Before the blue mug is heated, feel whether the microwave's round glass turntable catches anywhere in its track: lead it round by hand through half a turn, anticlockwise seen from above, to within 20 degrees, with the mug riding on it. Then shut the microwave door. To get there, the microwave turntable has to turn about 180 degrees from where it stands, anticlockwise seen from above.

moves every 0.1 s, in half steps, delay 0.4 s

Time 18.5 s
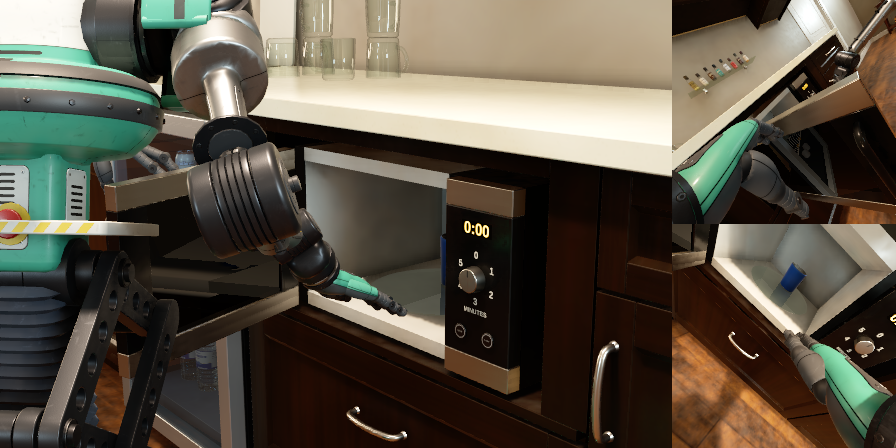C514 R501621559503600504567495574030t555604574i527644597m504654602r482645597l460623585e476542460 L420575615549587495413549509096t515512623i521395624m504394625r487393622l472396602e324568562

R538492445498496502500e437496486 L583498477500504500500
R523496467e458504494 L583498481
R510500488e484504499 L584498487e547492528
Re498502500 L584496491502496500500e533480541
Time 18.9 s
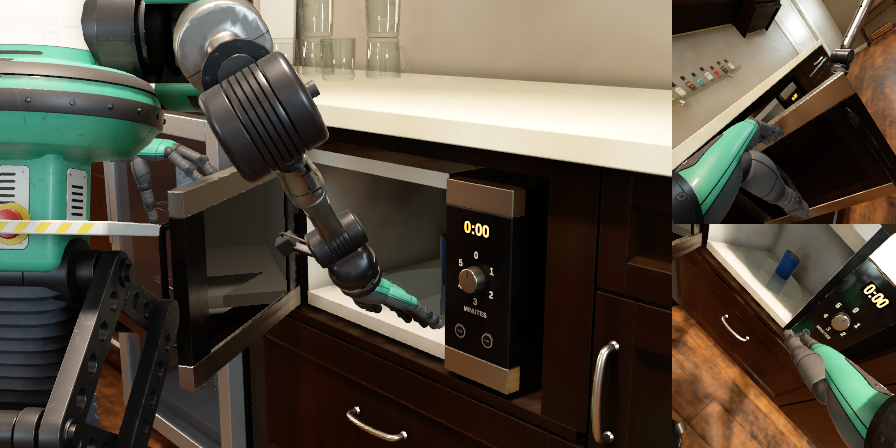C514 R514618538499600500562501578030t555604574i527644597m504654602r482645597l460623585e476522452 L439575606547588489414548519096t515512623i521395624m504394625r487393622l472396602e338571567

R498500500 L582498495502492500500e530474545
L582500499500488498500e533474541
L582500505500484498500e547482526
L582498509500482500500
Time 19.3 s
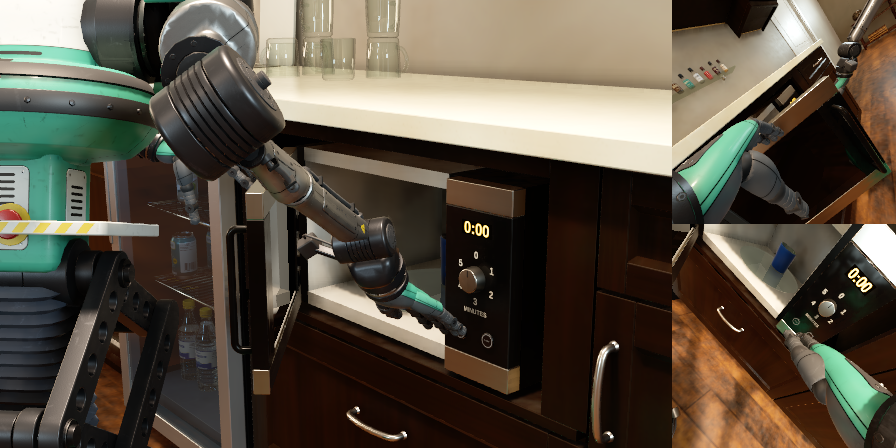C514 R518618532498600500561501579030t555604574i527644597m504654602r482645597l460623585e471523451 L455575602547588488415548520096t515512623i521394624m504394625r487394622l472396602e347570571

L580498511502480500500
L573498513502478498500
L565498514500478498500e544486506
L555498514500480500500e533478519
